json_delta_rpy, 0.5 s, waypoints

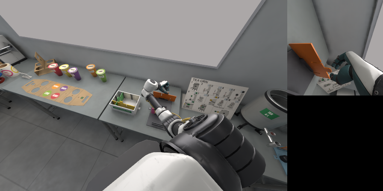R 392 -531 126, -53 -47 -71, 61 -79 7, 20, tips 15 29 125, 23 64 125, 6 64 126, -10 40 66, -21 39 59. Base. Head -35 50. Camera 54 -49 742, 52 -36 -77, -57 -82 0

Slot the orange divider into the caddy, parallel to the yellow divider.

{"arm": {"position": {"x": -0.7, "y": 0.2, "z": -26.0}, "rotation": {"roll": -0.4, "pitch": 0.3, "yaw": 0.0}, "grip": 0.01, "thumb": {"thumb_x": 0.1, "thumb_y": 9.8, "thumb_z": 0.0}, "index": {"index_x": 0.0, "index_y": -9.4, "index_z": 0.1}, "middle": {"middle_x": 0.0, "middle_y": -11.5, "middle_z": 0.1}, "ring": {"ring_x": 0.0, "ring_y": 0.0, "ring_z": 0.2}, "little": {"little_x": 0.6, "little_y": 0.1, "little_z": -0.3}}}
